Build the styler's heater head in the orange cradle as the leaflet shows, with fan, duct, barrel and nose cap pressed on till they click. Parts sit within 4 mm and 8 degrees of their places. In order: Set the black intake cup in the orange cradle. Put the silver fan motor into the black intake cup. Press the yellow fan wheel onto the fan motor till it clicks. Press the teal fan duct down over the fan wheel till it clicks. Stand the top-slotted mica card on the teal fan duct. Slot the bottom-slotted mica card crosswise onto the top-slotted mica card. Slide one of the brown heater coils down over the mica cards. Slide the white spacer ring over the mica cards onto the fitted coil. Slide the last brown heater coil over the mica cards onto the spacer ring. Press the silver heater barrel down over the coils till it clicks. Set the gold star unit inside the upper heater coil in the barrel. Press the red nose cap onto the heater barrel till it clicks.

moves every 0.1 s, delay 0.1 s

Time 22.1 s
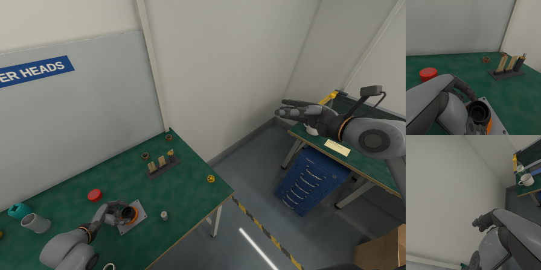C545 R560570351415519549552534578096t517487622i529606623m506607625r482607621e611600236 L423671312561574529552490415029t517486624i526427625m506455564r486457557e404603192 E490545

Li498523493
Lt504474495
L500500500500500501500i498524493
L500501500500500504500
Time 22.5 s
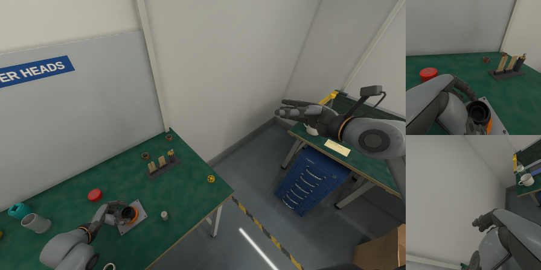C545 R560570351415519549552534578096t517487622i529606623m506607625r482607621e611600236 L423671312560574529552490415029t517486624i526427625m506455564r486457557e404604192 E490545

L500504500500500504500
L500506500
L500506500500500501500
L500506501
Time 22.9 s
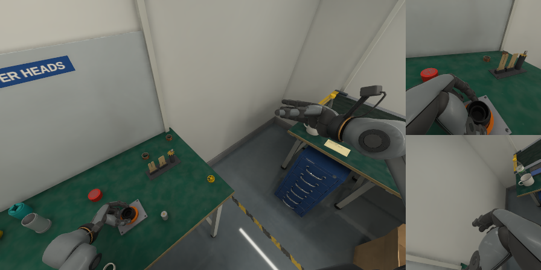C545 R560570351415519549552534578096t517487622i529606623m506607625r482607621e611600236 L423673312557577529553492415029t517486624i526427625m506455564r486457557e407605192 E490545

hold
hold
Lt504475495i498523493
hold
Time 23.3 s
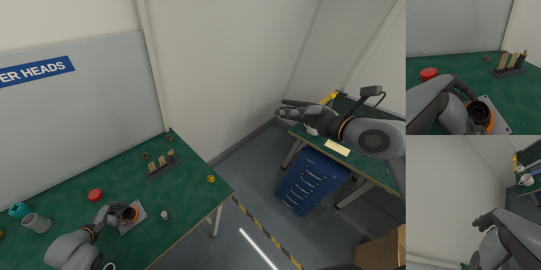C545 R560570351415519549552534578096t517487622i529606623m506607625r482607621e611600236 L423673312557577529553493415029t517487624i526428625m506455564r486457557e407606193 E490545

hold
Lt502487499i499512498
L500500500t500499500i500500501
Lt500501500i500499500
Lt500501500i500499500
